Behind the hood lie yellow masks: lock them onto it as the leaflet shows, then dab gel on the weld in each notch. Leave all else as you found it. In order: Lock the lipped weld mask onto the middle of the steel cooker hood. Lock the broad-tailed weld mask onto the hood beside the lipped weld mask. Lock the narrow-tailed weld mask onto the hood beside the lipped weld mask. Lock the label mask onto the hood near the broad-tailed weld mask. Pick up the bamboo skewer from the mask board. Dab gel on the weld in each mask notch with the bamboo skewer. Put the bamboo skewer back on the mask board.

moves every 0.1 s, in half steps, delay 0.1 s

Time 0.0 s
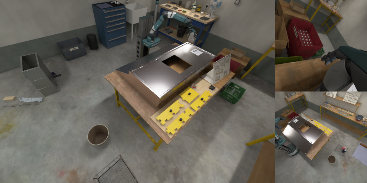C550 R725703707500600500597500477096t515488623i521606624m504606625e610640730

hold
R500496500
R500490500e500490500
R500480500e500478500
R500470500e500468500
R500462500e500462500
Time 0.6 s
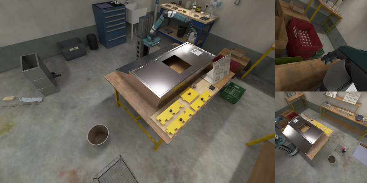C550 R725700707500600500597500477096t515488623i521606624m504606625e610638730

R500454500e500458500
R500444500e498456501
R499450498e498456501
R499454498e500456500
R500458500e500456500
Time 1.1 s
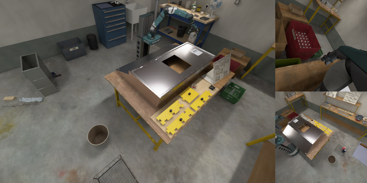C550 R725687707500600500597500477096t515488623i521606624m504606625e610627730

R500456500e500456500
R498458501e500456500
R500456500e500456500
R500458500e500456500
R500458500e500456500
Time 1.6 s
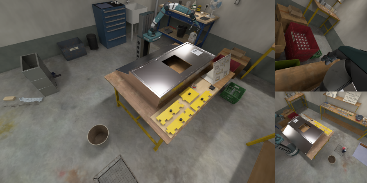C550 R725675707500600500597500477096t515488623i521606624m504606625e610615730

R500456500e500456500
R500456500e500456500
R500456500e500456500
R500458500e500456500
R500456500e500456500
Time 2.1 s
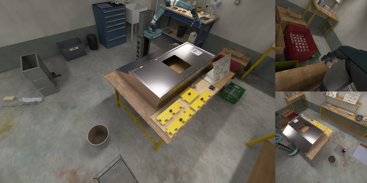C550 R725663707500600500597500477096t515488623i521606624m504606625e610603730

R498456501e498456501
R497456499e498458501
R499458498e500460500
R500460500e500460500
R500460500e500458500
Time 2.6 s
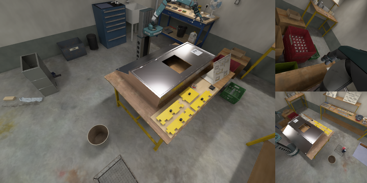C550 R725652707500600500597500477096t515488623i521606624m504606625e610591730

R500464500e502458499
R500474500e502462499
R500484500e502476499
hold
hold
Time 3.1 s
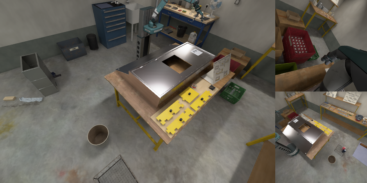C550 R725645707500600500597500477096t515488623i521606624m504606625e610582730

hold
hold
R497498499
R487502494501500502500
R471506486500502504500
R444510473500504511500
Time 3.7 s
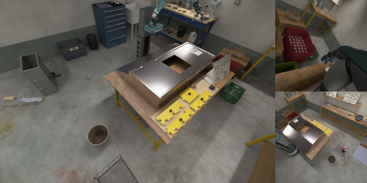C550 R723645706499600500597501477096t515488623i521606624m504606625e610581730

R418514462500506515500
R384524447502508521500
R357530439502510525500
R344530440505512528500
R342528445507512529500
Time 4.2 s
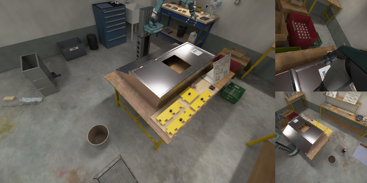C550 R694651694483598502594517470096t515488623i521606624m504606625e597576730

R362524456506510526500
R390520469506508519500
R424514477506508515500
R452506483504504509500
R477502490502502506500
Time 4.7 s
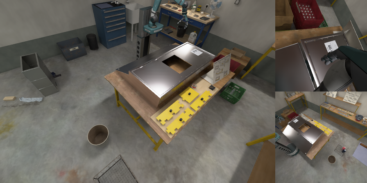C550 R665657687466594509586535463096t515488623i521606624m504606625e583573733

R491500495
R499500496
hold
hold
hold
B497500495
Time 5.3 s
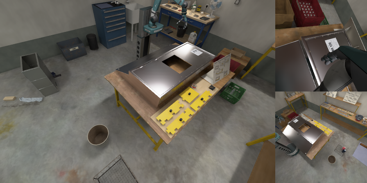C550 R663657686465593510586536463096t515488623i521606624m504606625e583573733

B490500482
B480501465
R496498501 B471501449
R496498500 B465502440
B464502436
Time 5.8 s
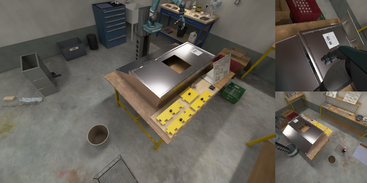C550 R651657682466593513582536455096t515488623i521606624m504606625e576573737

B466502440
B472501451
B481501466
R502500499 B491500484
B498500494
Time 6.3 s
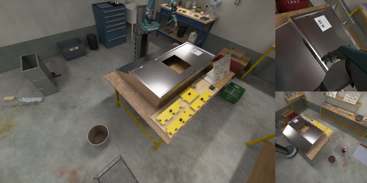C550 R626656679469593519571536440096t515488623i521606624m504606625e563573747

R504502499 B501500492
B501500483
B500500475
R497498499 B500500468
B500500461
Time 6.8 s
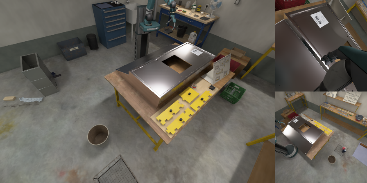C550 R622657676470593521568536436096t515488623i521606624m504606625e562573747

B500500455
B500500448
R498500501 B500500442
B500500437
B500500433
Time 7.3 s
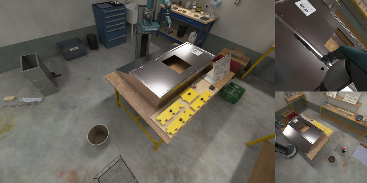C550 R604657664474593526556536425096t515488623i521606624m504606625e558573745

B500500428
R499500498 B500500424
R497500499 B500500421
B500500419
B500500416
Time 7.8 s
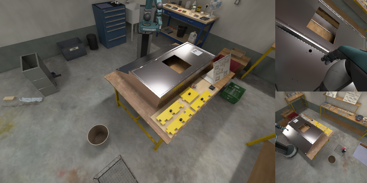C550 R573657653482593532534536413096t515488623i521606624m504606625e551573744

B500500416
B500500415
B500500415
B500500415
B500500417
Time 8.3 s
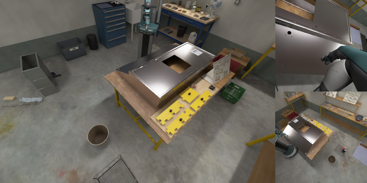C550 R535657652493593536505536407096t515488623i521606624m504606625e542573744

B500500419
B500500422
B500500425
B500500430
R500500500 B500500434
